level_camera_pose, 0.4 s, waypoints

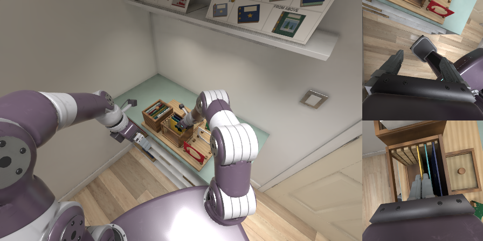R -11 748 577, -43 82 37, 66 0 75, 6. L -169 499 302, 26 96 5, 80 -19 -56, 94. Base. Camera 1710, 0 77 63, 100 0 0
R497687394457582537566500575006 L458625326526596505580481444094 B500500500

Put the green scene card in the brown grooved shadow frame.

R504675391457582537566500575015 L458625325526596506580481444094
